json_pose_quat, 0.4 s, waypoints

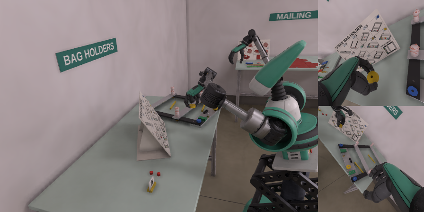R 475 -522 355, 0 1 -100, 83 56 1, 45, tips 15 17 124, 21 76 125, 4 76 125, -13 77 122, -28 79 109. L 572 21 198, 0 0 -100, -72 -70 0, 31, tips 15 -24 124, 24 -70 125, 6 -70 125, -10 -43 56, -22 -42 51. Base. Camera -30 1179 753, 55 -74 -39, -82 -57 -8
{"right": {"position": [0.475, -0.522, 0.355], "rotation": [0.001, -0.466, -0.885, -0.003], "gripper": 0.045, "thumb": [0.015, 0.017, 0.124], "index": [0.021, 0.076, 0.125], "middle": [0.004, 0.076, 0.125], "ring": [-0.013, 0.077, 0.122], "little": [-0.028, 0.079, 0.109]}, "left": {"position": [0.572, 0.021, 0.198], "rotation": [0.002, -0.921, 0.390, -0.002], "gripper": 0.031, "thumb": [0.015, -0.024, 0.124], "index": [0.024, -0.070, 0.125], "middle": [0.006, -0.070, 0.125], "ring": [-0.010, -0.043, 0.056], "little": [-0.022, -0.042, 0.051]}, "base": [0.000, 0.000, 0.000]}

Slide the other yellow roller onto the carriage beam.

{"left": {"position": [0.567, -0.118, 0.147], "rotation": [0.000, -0.803, 0.597, 0.001], "gripper": 0.016, "thumb": [0.016, -0.040, 0.120], "index": [0.022, -0.062, 0.123], "middle": [0.006, -0.063, 0.123], "ring": [-0.011, -0.043, 0.055]}}
